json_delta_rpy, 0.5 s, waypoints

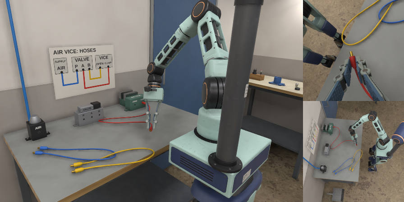R 387 -26 90, -28 34 -90, 78 63 0, 15. Base. Camera -303 623 540, 69 -65 -32, -68 -73 1

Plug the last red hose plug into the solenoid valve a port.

{"arm": {"position": {"x": 78.9, "y": 37.7, "z": 1.0}, "rotation": {"roll": -1.0, "pitch": -0.9, "yaw": -35.3}, "grip": 0.00}}
